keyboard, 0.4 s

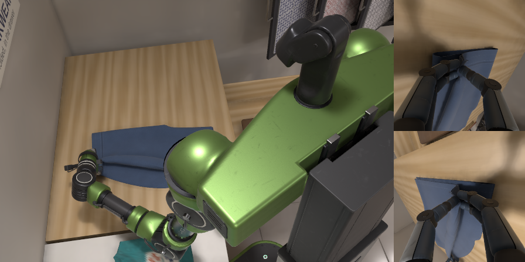R -1 1246 776, -7 82 57, 10 57 -81, 0, tips 0 -10 146, 12 5 146, -12 7 146. L -436 1249 836, -7 82 57, -10 -57 81, 0, tips 0 8 145, 12 -7 147, -12 -7 146. Base. Camera 1453, -4 79 61, 100 5 0

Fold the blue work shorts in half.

L> a1
